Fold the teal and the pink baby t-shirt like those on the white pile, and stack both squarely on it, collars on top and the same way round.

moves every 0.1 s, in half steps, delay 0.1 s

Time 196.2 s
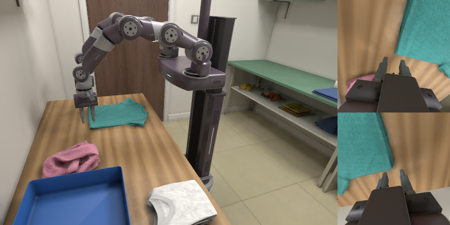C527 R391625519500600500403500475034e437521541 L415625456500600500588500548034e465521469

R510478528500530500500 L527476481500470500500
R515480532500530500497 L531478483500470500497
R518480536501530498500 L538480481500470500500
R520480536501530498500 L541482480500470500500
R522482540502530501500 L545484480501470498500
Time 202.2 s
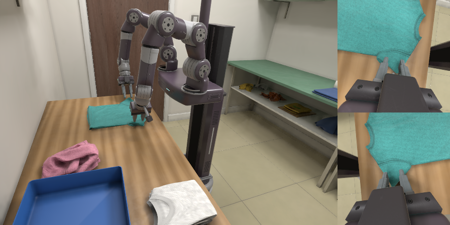C527 R445632545519585450407500464031e454516574 L470632478481585549593500537031e497516460

R500506500 L502508501
R500516500 L502516501
R500518500 L500518500
R502516501 L501516498
R502514501 L503514499
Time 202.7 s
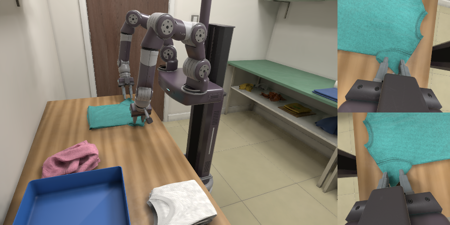C527 R445635545519585450407500464031e453519574 L470634478481585549593500537031e496519459

R502512501e494508500 L502512501e504514502
R502508501e494506500 L502508501e507514503
R502506501 L502506501
L502506501500502500500
R502502501
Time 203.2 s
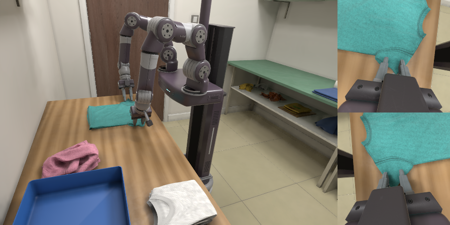C527 R445638545519585450407499464031e451521574 L470637478481585549593500537031e496521459

hold
hold
R502502501503500499493 L502506501500500500493
hold
R502504501500500500500
hold
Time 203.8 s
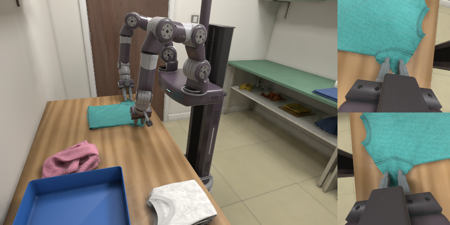C527 R445638546519585451407500464024e451521574 L470637478481585550593499536025e496522459

R503504499500500500496 L500506500497500501496
hold
hold
hold
R503504499501500498494 L498508499499500502493
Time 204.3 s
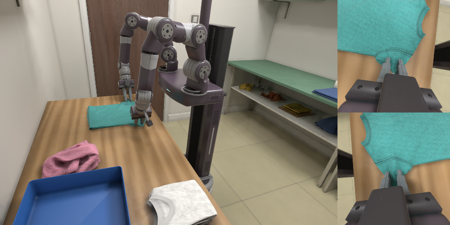C527 R445638546518585450407499464021e451522574 L470637478481585549593500536021e496522459

hold
hold
hold
R502504501503500499495 L498508499500498500495
hold
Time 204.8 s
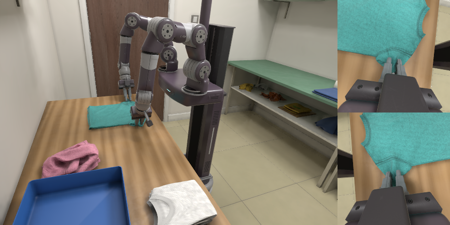C527 R445638546518585450407499464011e451522574 L470637478481585550593500536011e496522459

R501504498 L498508499497500501500
hold
hold
R500500500500500500500 L500500500500500500500
hold
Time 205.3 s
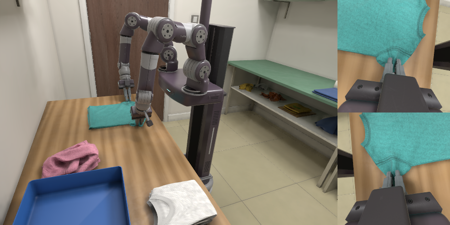C527 R445638546518585451407499464011e451521574 L470637478481585549593500536011e496522459

hold
hold
hold
R501500498500500500489 L500502500499500502489
L498502499
R500502500501500498500
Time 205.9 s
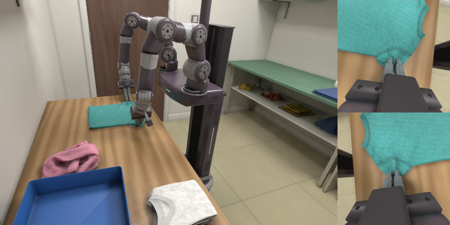C527 R445637545518585451407499464003e451521574 L470637478481585549593500536003e496521459

hold
hold
hold
hold
R502496505506500502500 L503498497494500498500
R504492510511500505500 L508494492488500497500
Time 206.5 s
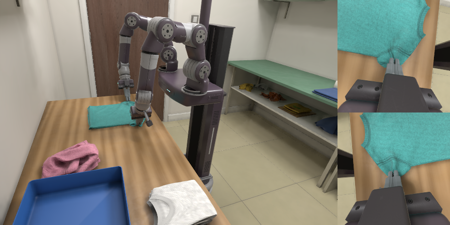C527 R445637545519585451407500464003e451521574 L470637478481585549593500536003e496522459

R508492512513500505500 L511494494486500496500
R512492512513500505500 L514494497487500495500
R515496511509500504500 L517496501491500496500
R518498510507498503500e520492498 L518498503493500497500
R520498510507498503500e525496497 L520498504493500497500e503496508
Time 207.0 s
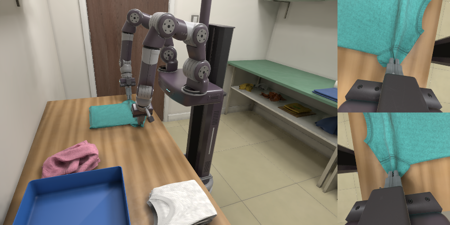C527 R447636548515590460407500464003e455517573 L473636477484590540593500536003e498517463

R524498510507500503500 L526498506493500497500
R528500512506500502500 L529500508494500500500
R531500513506500500500 L532500511494500500500
R533498514508500501500 L536498513493500497500
R533498514506500502500 L536498513494500498500
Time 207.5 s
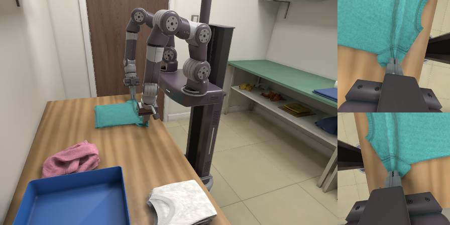C527 R453636551513593465407500464003e461515572 L479636479486593534593501536003e502515466

R520500508504500502500 L521500507496500498500
R507500503
L502500501
hold
hold
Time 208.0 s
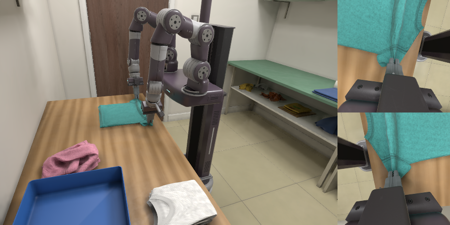C527 R458636553513594468407500464003e464514572 L484636480488594532593500536003e504514469

hold
R505480493506500500500 Le515504506
R506464485511500500500e537466479 Le512504507
R508460482513498501500e538466477
R508462480513498501500
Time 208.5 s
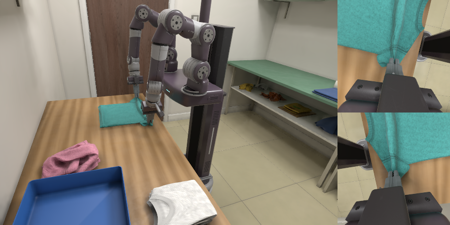C527 R458632552512595472407501464003e468510570 L484636480488594532593500536003e506514470

R508468475512498498500
R509474473512500498500 L500500500
R512476472515500500500
R513478469518498499500
R515482463520498500500
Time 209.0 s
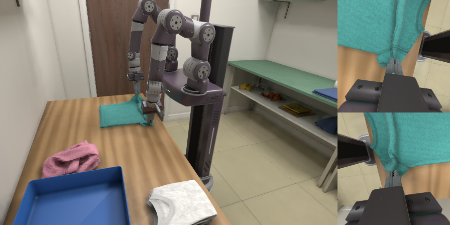C527 R460624545512598485407505464003e473501561 L484636480488594532593500536003e505514469

R515484459520500500500
R515486459517500501500
R514490462519500501500
R515500465519500506500
R513508464520500510500
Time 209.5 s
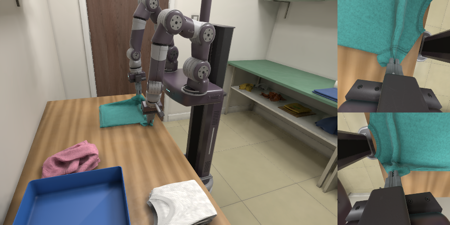C527 R464620534511599504408512464003e476498548 L484636480488594532593500536003e505514469

R514514462519500512500
R513518464519500512500
R513520469519500512500
R512522472516500513500
R508520475516498513500
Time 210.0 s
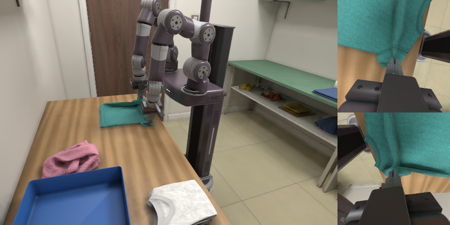C527 R468624524500597523407509465003e481504533 L484636480488594532593500536003e505514469

R509518478514498512500
R508518480512498512500
R507518483512498512500
R505518487514500512500
R505516489512500512500
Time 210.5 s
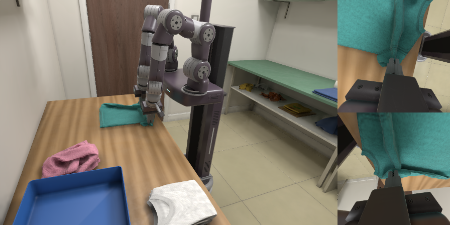C527 R470630518489592537407503464003e486512521 L484636480488594532593500536003e505514469

R502508494508498508500
R502502501
R501500503
hold
hold
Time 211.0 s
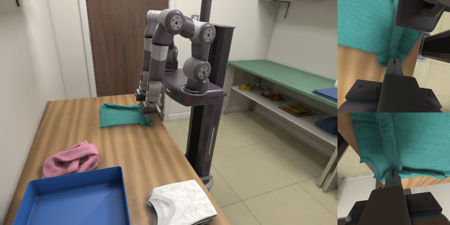C527 R470632516483589543407500464003e488517516 L484636480488594532593500536003e505514469

R502498501500500500512
R503498499500500500527
R502498496
R502498496498500499500
R503492497494500498500
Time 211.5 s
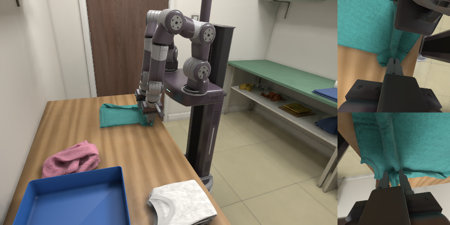C527 R470632515483589543407500464030e488517516 L484636480488594532593500536003e505514469

R502482496489500495500
R500474496487500495500
R500466496487500495500
R500466496487500495500
R496468498487500495500
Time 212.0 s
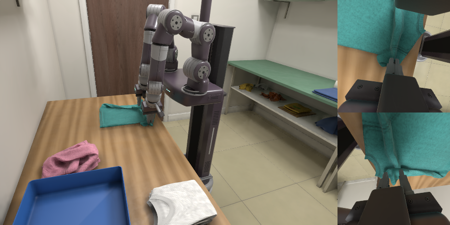C527 R470626514487594533407500463030e488510522 L484636480488594532593500536003e505514469

R490474502487502495500
R482480508484502496500
R473484517485500494500
R465484522485500494500
R456484527485500494500
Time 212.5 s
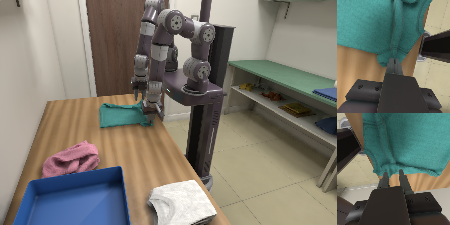C527 R465620516493598520407500464030e485503532 L484636480488594532593500536003e505514469

R452486532485500494500
R449488535484500496500
R447490534486500496500
R448492532487500495500
R448494530485500494500
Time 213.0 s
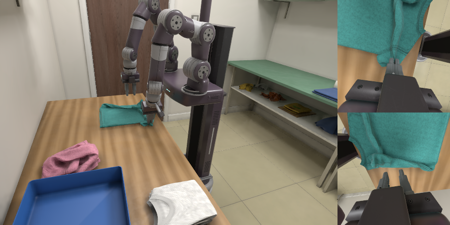C527 R451617524498600505407500464030e477499544 L484636480488594532593500536003e505514469

R451496529484500496500
R454498526484500496500
R455498525484498496500
R452500526484498496500
R452500526485500494500
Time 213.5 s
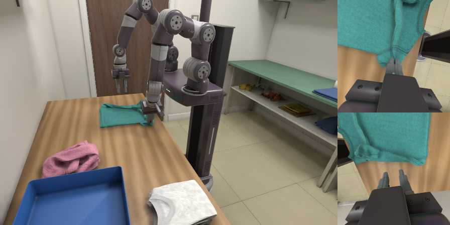C527 R438616531504599490407500464030e468499553 L484636480488594532593500536003e505514469

R452500526485500494500
R452500526484500496500
R452500528484500496500
R452500528484500496500
R451502525484500496500
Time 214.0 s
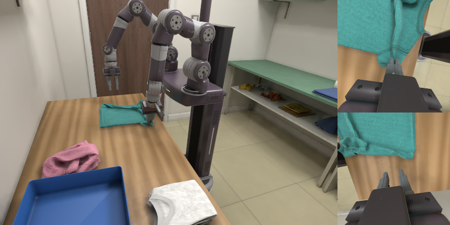C527 R424617538510597476407500464030e458504561 L484636480488594532593500536003e505514469

R450502527485500494500
R452502526487500495500
R470502516492500499500
hold
hold
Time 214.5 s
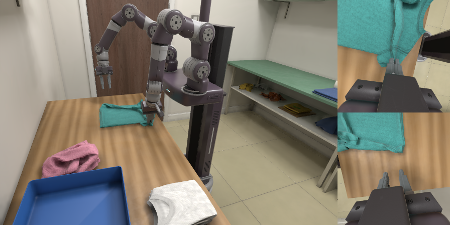C527 R412618544514593465407500464030e448511568 L484636480488594532593500536003e505514469

hold
hold
hold
L498484504494500498500
L496468509490500494500
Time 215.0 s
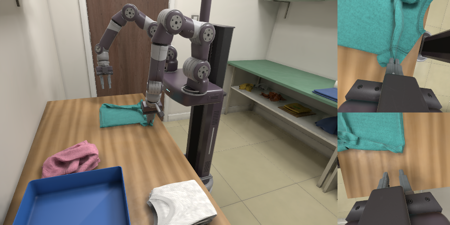C527 R413618543513593465407500464030e449511568 L484636480488594531593500536003e505514469

L495464513487500490500
L496470516487502490500
L495474517489502491500
L492478518489500491500
L493480523488500488500
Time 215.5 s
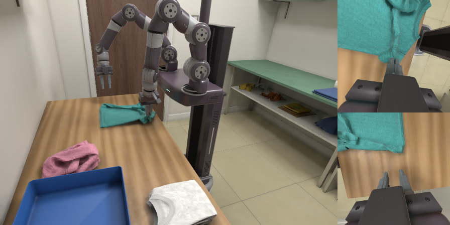C527 R413618543513593465407500464030e449511568 L482627484497598519593496536003e502504477

L491482527488502488500
L487484531487502490500
L486486533485500489500e488492545
L488490534486500488500e495502543
L490492530485500489500
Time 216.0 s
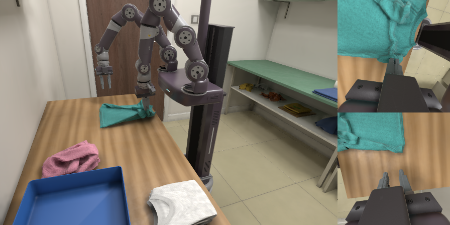C527 R413618544513593465407500464030e449511568 L479624492509599506593490535003e494500487

L488498528482500492500
L488504528478500495500
L488508528477500497500
L490512528477500497500
L491514527476500496500
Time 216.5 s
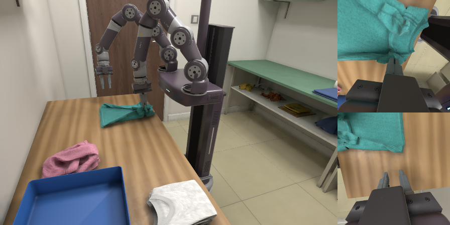C527 R413618544513593465407500464030e449511568 L476624500515598486593491536003e491503500

L493514523476500496500
L493514521477502497500
L494514519477502499500
L495512517477502499500
L496512516478502500500
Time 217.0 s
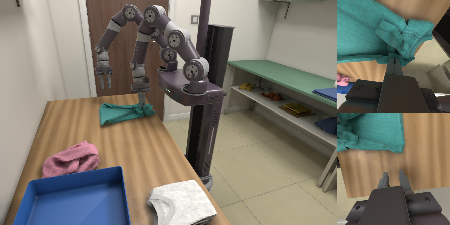C527 R413618544513593465407500464030e449511568 L473629506518591464593496537003e487511514

L499514513478500500500
L500514511479500498500
L500508506487502499500
hold
L503500499500500500500
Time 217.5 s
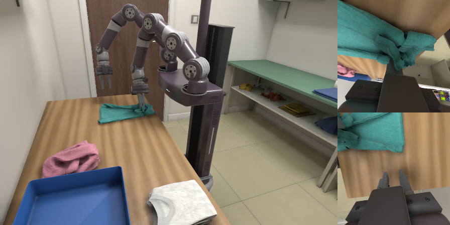C527 R413618544513593465407500464030e449511568 L472632509519584449593500536003e485520524

hold
hold
L503498499
L503498499500500500512
hold
L501498503500500500515
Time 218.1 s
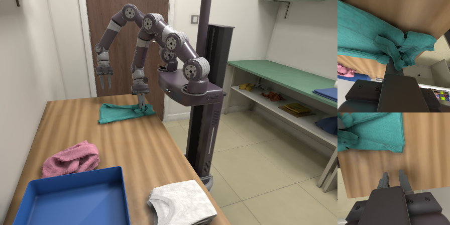C527 R413618544513593465407500464030e449511568 L472632509520584449593500536015e485520524

L500498504
L500500504
L498494506506500502500
L497486507511500505500
L497476507515500506500
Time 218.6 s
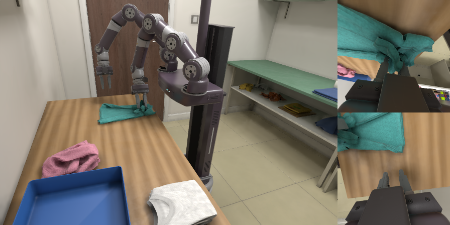C527 R413618544513593465407500464030e449511568 L471631511519585450593500536030e485520524

L497468507515500506500
L495466507517500507500
L496470505517500505500
L495474496516500504500
L495480487517500507500
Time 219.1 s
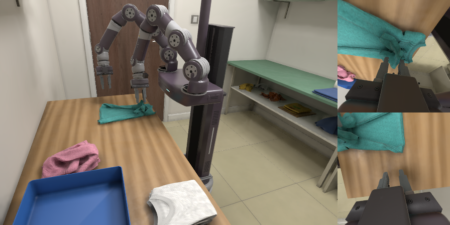C527 R413618544513593465407500464030e449511568 L470624513514592464593500536030e490510517

L493482475518500508500
L489482463518500508500
L486484455519500506500
L485484448519500506500
L483486441518500508500
